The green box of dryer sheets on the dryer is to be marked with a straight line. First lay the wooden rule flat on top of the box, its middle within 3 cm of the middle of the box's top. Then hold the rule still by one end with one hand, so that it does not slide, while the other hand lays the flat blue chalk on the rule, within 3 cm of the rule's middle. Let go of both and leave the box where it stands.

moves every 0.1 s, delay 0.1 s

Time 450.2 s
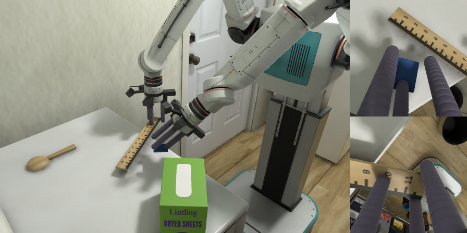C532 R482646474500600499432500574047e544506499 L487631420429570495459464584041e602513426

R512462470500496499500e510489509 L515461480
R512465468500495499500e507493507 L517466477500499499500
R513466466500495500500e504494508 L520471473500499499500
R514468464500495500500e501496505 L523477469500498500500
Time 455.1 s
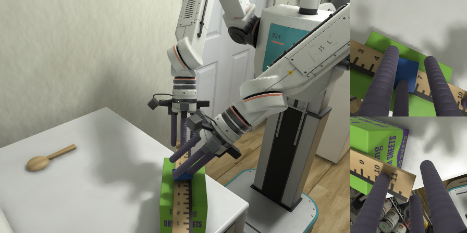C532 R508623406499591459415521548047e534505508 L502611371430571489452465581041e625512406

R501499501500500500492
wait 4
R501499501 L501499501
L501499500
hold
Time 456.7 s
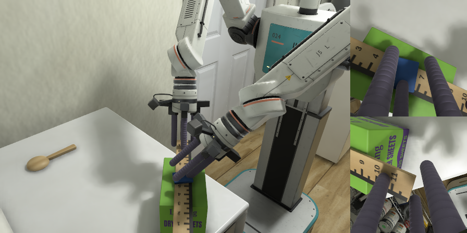C532 R508623406499591459415521548047e534505508 L502614371430571489451465580041e624513405

hold
hold
hold
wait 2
R500499500
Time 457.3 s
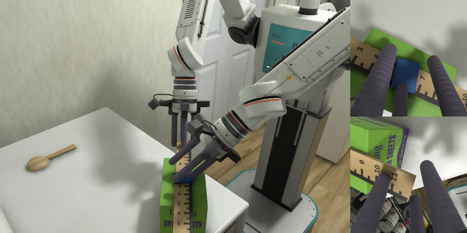C532 R508623406499591459415521548047e534505508 L502614370430571489451465580051e625514405

hold
hold
L501491502
L502480502500500499510
L510470502500500500500
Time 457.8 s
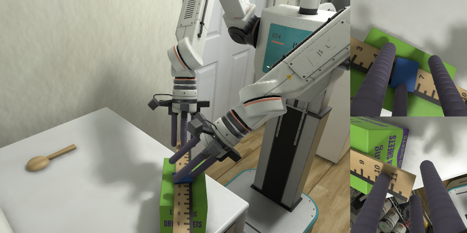C532 R508623406499591459415521548047e534505508 L503613371430571489451465580052e625513406

R501499502500500500519 L520467503500500500527
L530471502
R502498503500500500524 L536479503500501500522
R502493511 L534485503
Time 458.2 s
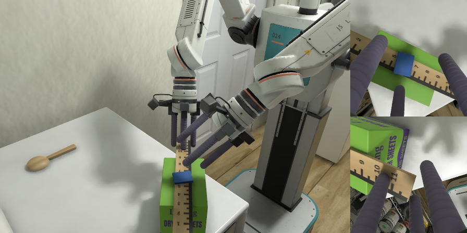C532 R508623406499591459415521548047e534505508 L511600371430571488451465580079e634505410

R501486521500500500518 L528489502
R500477528 L515493503
R500469530500500500507 L504498503
R500470525
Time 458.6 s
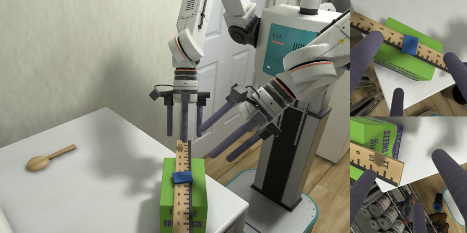C532 R508617414499591459415521548084e535500516 L522596372430571489452465580090e646501411

R501476517
R501486508
L501499500
hold
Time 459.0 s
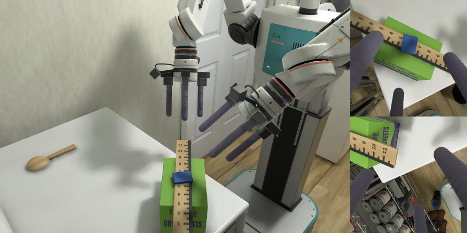C532 R508607421499591459415521548090e538494525 L522596372430571489452465580090e646501411

hold
hold
hold
hold
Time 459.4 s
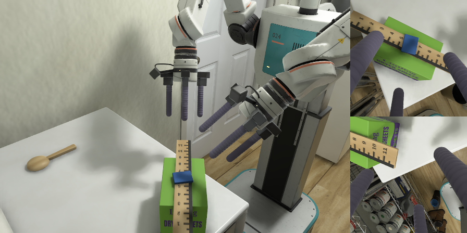C532 R508607421499591459415521548090e538495525 L522596372430571489452465580090e646501411

hold
hold
hold
hold
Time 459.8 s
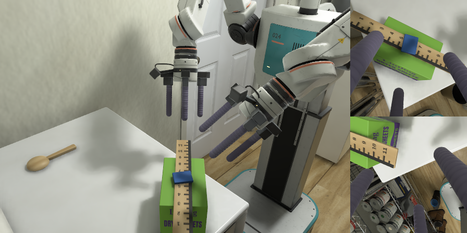C532 R508607421499591459415521548090e538495525 L522596372430571489452465580090e646501411

hold
hold
hold
hold
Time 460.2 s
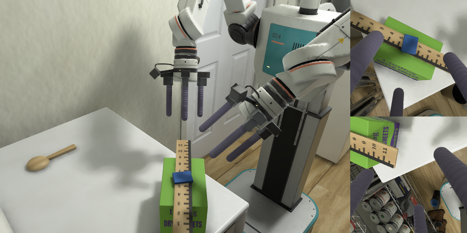C532 R508607421499591459415521548090e538495525 L522596372430571489452465580090e646501411

done
